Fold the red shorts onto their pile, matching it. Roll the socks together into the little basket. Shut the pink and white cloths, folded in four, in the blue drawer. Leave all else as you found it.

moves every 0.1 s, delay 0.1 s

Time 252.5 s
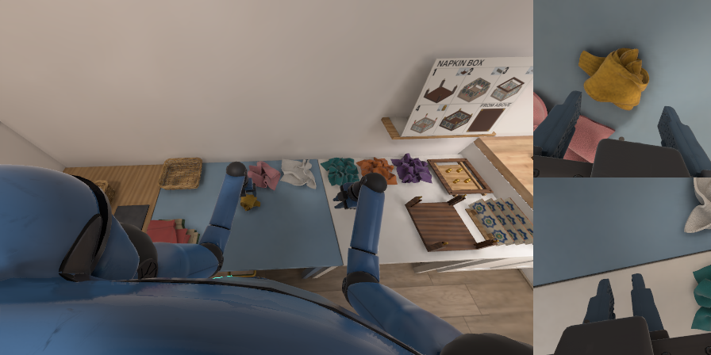C556 R575689345481597516495482598022e562648261 L473705365505599510401506492085e454651281

hold
L500500500
hold
hold
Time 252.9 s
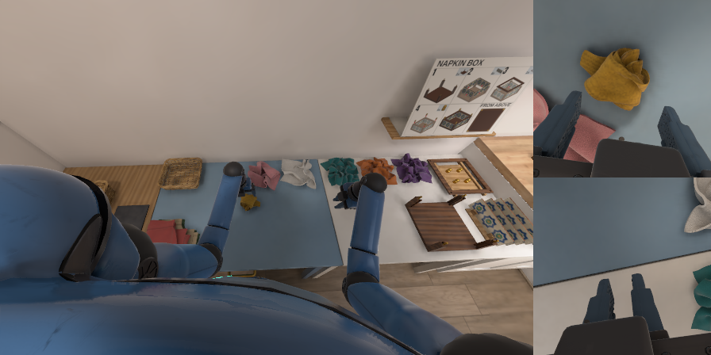C556 R575689345481597516495482598022e562648261 L473705365508599510401509492085e453651281

L500500500500497500500
L500500500500494500500
L499501499499492500500
L499501499499491499500
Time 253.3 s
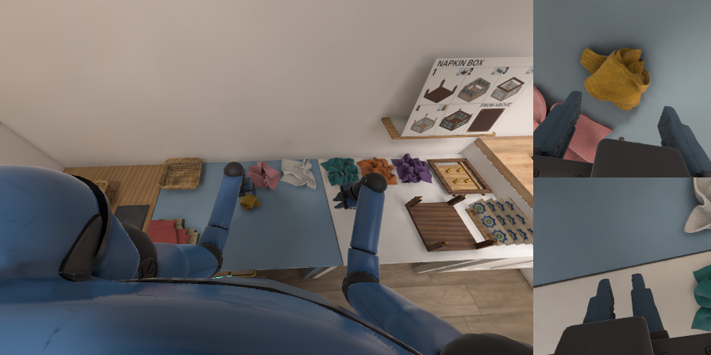C556 R575689345481597516495482598022e562648261 L473705365507599510401509486085e453651281

L500500499500489499500
L500500499500488500500
L500500499499487500500
L500500500499486499500
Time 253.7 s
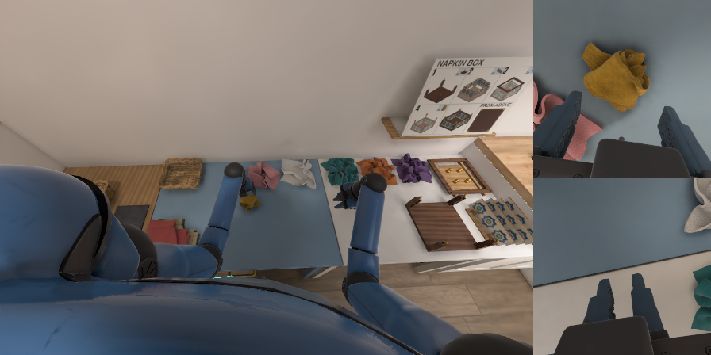C556 R575689345481597516495482598022e562648261 L472706365506599510405509469085e453651280

L500501500500485499500
L500501499500484500500
L500500498499483500500
L499500499499483499504
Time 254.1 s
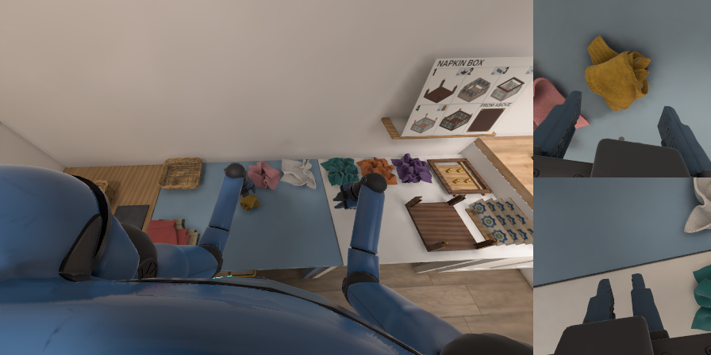C556 R575689345481597516495482598022e562648261 L472706364505599511416510447085e453651280

L499501499499483499500
L500501499499483499500
L500501499499482499500
L500501499499482499500
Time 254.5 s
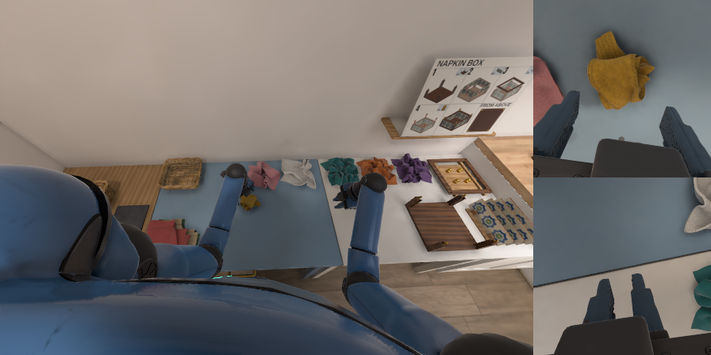C556 R575689345481597516495482598022e562648261 L472707364503599510433510427089e453651280

L500501499499482500500
L499500499499482500500
L499500499500482499500
L500501499500482499505
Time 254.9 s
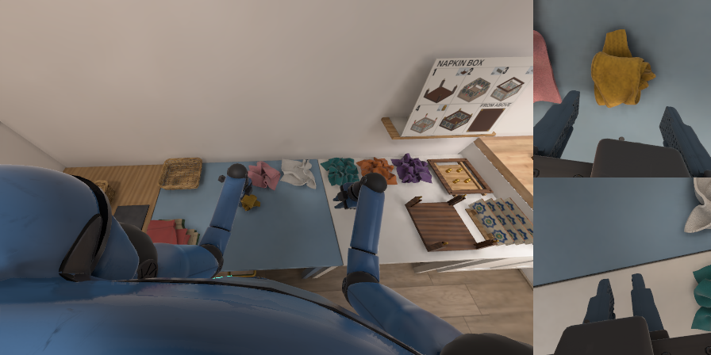C556 R575689345481597516495482598022e562648261 L472707364501600510456509411089e454651280

L500501498499483499500
L499501499499484499500
L499501499499484500500
L500502499499484500500
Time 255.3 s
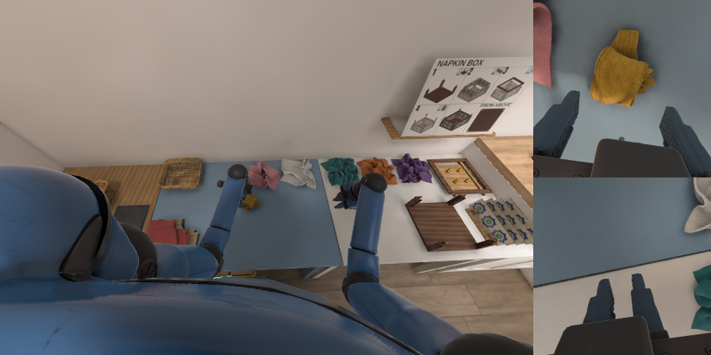C556 R575689345481597516495482598022e562648261 L472708363500600509481509402094e454651280

L501502499500486499500
L500501499500487499500
L500501498499488499500
L500502498499489500500
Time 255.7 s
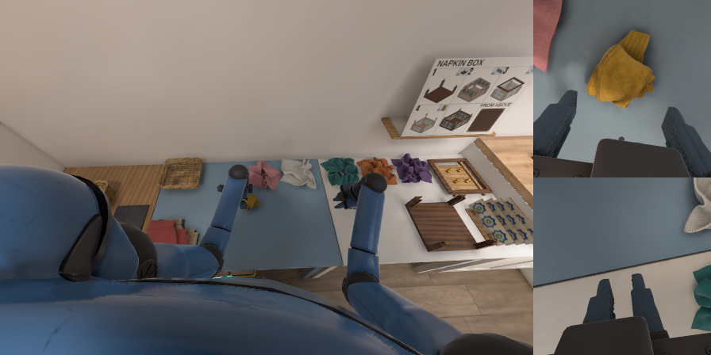C556 R575689345481597516495482598022e562648261 L472708363499600508503508400094e454651280

L500502499500490500500
L500502500500491500500
L500502499499493500500
L500502499500495499500
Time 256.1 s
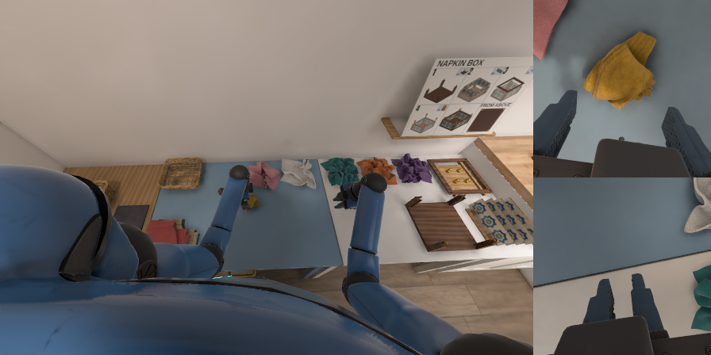C556 R575689345481597516495482598022e562648261 L472709362498600507517507402094e454651281

L500502499500496499500
L500502499
L500504499
L500506499
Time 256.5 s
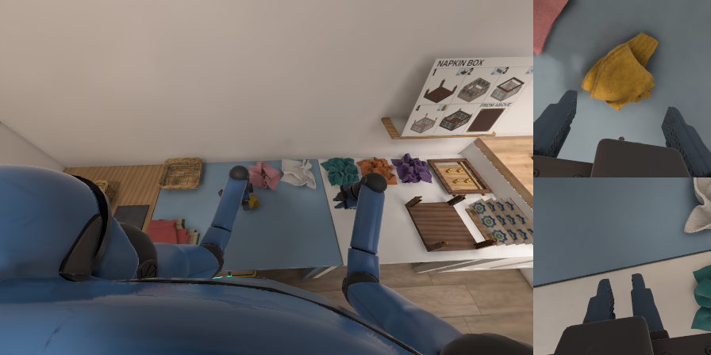C556 R575689345481597516495482598022e562648261 L472711362499600507522507403094e454651281

L500509500
L500511500
L500512499
L500512499
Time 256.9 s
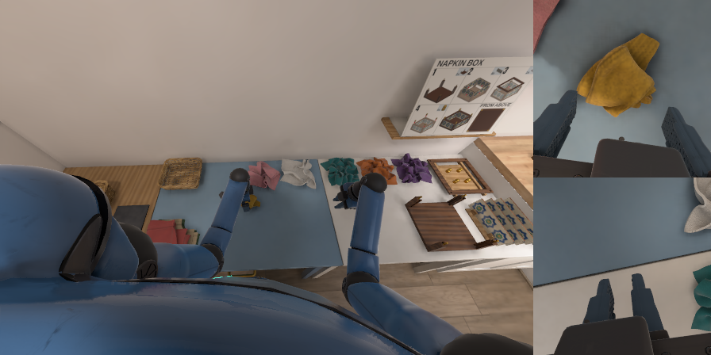C556 R575689345481597516495482598022e562648261 L472715362499600506522507403094e454651281

L500512499
L500511500
L500510500
L500508501
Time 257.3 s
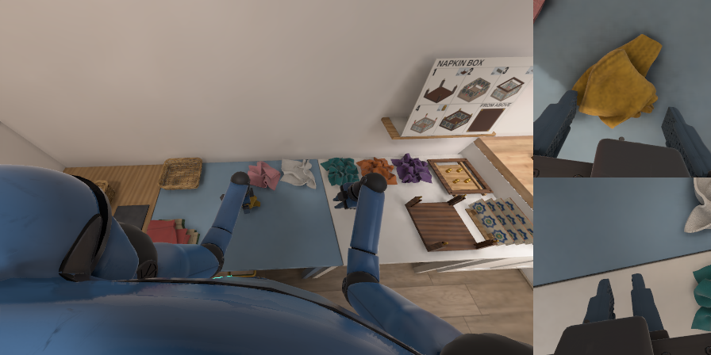C556 R575689345481597516495482598022e562648261 L472720362499600506522507403094e454651281

L500508501
L500508501
L500506501
L500504501
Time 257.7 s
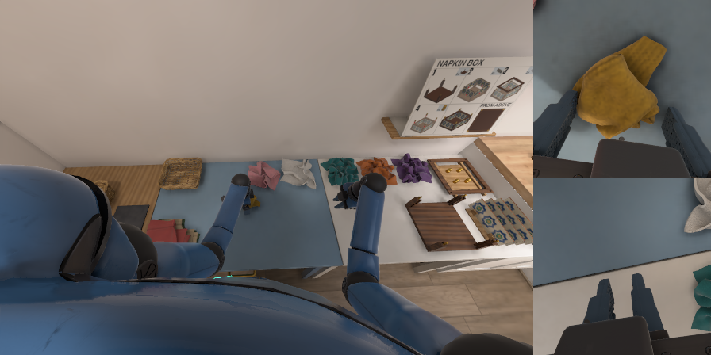C556 R575689345481597516495482598022e562648261 L472724362499600507522507403094e454650282

hold
hold
L500500499500500500490
hold
L500500500
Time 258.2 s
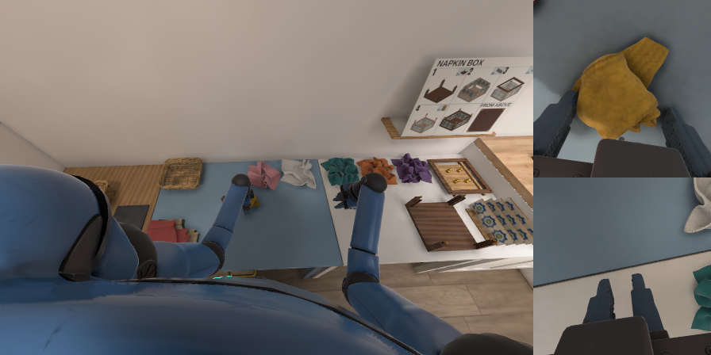C556 R575689345481597516495482598022e562648261 L472725362499600507522507403094e454650282

hold
hold
hold
L500500500500500500490
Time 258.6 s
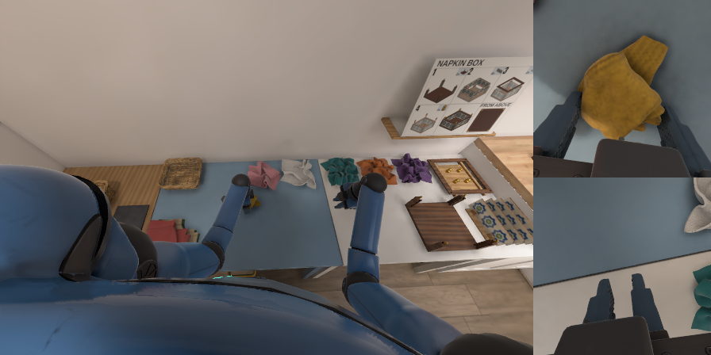C556 R575689345481597516495482598022e562648261 L472725362499600507522507403084e454650282

hold
hold
hold
L500500500500500500490
hold
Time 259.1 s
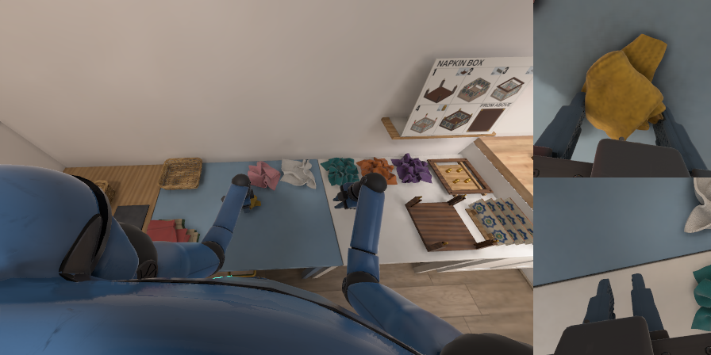C556 R575689345481597516495482598022e562648261 L472725362499600507522507403074e454650282

hold
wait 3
L500499499
L500498499500500500508
L500498500
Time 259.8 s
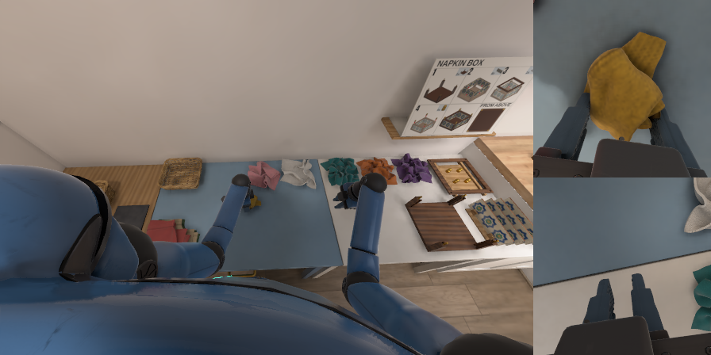C556 R575689345481597516495482598022e562648261 L472725362499600507522507403064e454650282

L500498500
L500497500
L500496500
L500495500
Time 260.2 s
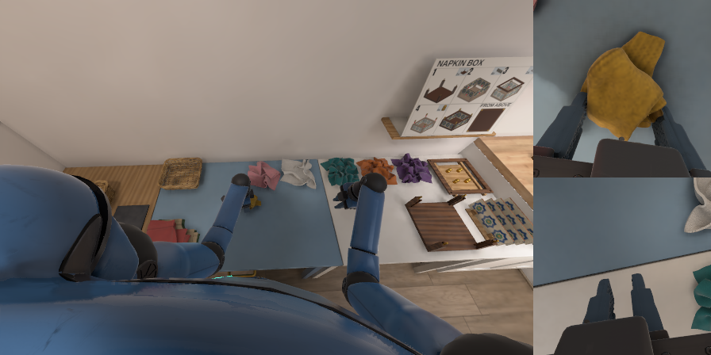C556 R575689345481597516495482598022e562648261 L472724362499600507522507403072e454650282

L500493500
L500490500
L500487499500500500508
L500486500
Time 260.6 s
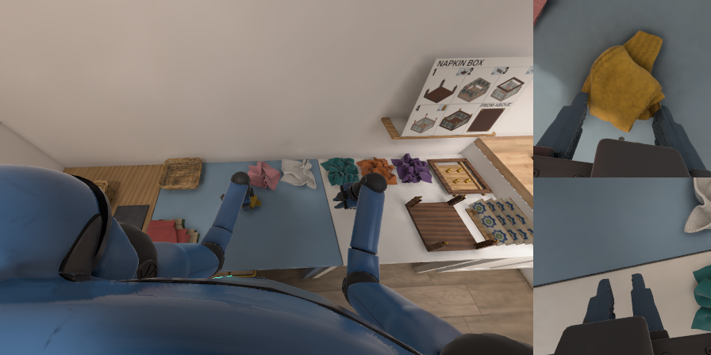C556 R575689345481597516495482598022e562648261 L472720362499600507522507403072e454650282

L501485500
L501486500
L501488500
L500491500
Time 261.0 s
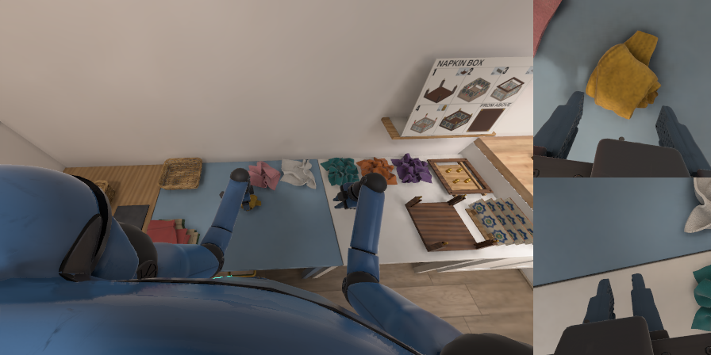C556 R575689345481597516495482598022e562648261 L472714362499600507522507403080e454651281

L500493500500499500500
L500496500500498500500
L501497500500497499500
L501497500500495499500
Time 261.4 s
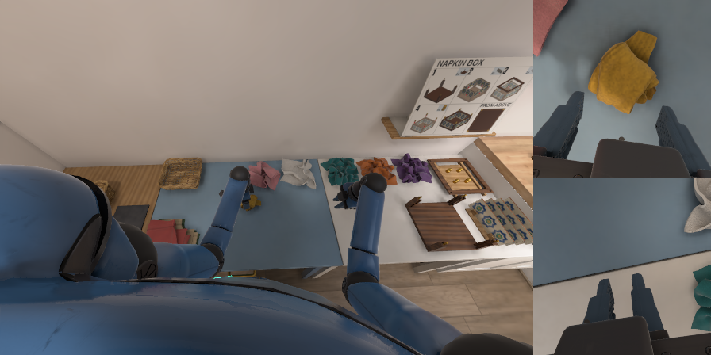C556 R575689345481597516495482598022e562648261 L472711362499600507524507403080e454651281

L501497500500493498500
L501498500500492497500
L500498500499490497504
L501498500499488497500
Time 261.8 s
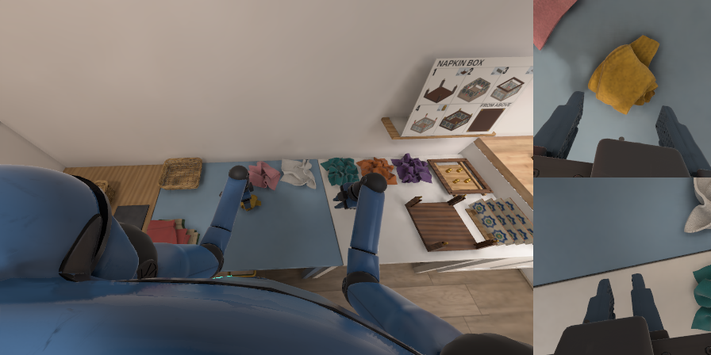C556 R575689345481597516495482598022e562648261 L473710362502600506537505407080e454651281

L501498500500487497500
L501498500500487496500
L501498500499486496500
L501498500499484496500
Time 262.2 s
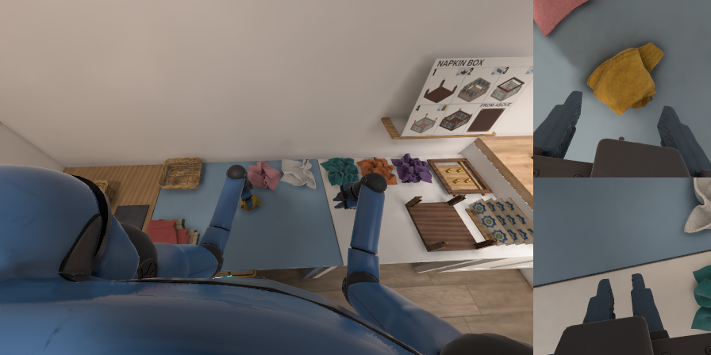C556 R575689345481597516495482598022e562648261 L473710362506600506553502415084e453651281

L501498501500484496500
L501498501500484495500
L501498500500483495503
L501499500499482495500
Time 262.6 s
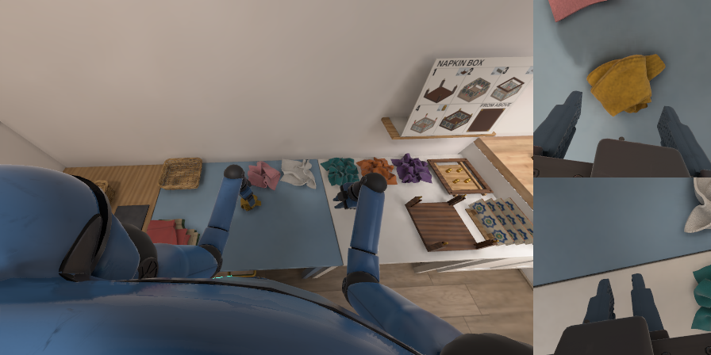C556 R575689345481597516495482598022e562648261 L474709363511599508572497431084e453651280

L501499500499482495500
L501499501500482495500
L501499501500482495500
L501498501499483495500
